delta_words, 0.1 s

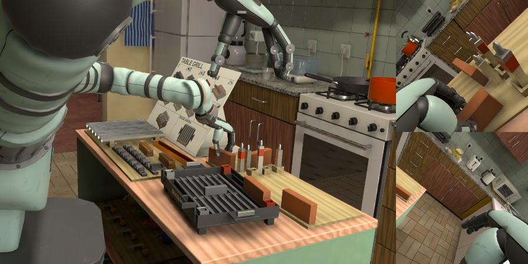R 73 88 647, 0 100 0, 97 0 25, 81, tips 13 -10 103, 18 89 104, 3 90 105. L 88 411 1271, 0 100 0, -82 0 -57, 14, tips 13 -27 105, 17 -54 105, 3 -53 106. Base. Camera 1340, 1 27 96, 100 -4 0

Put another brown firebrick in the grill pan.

R right 0 L left 1 up 20 near 4 tipaway 0 close 13t501488496i500507498m500505498 B500500500
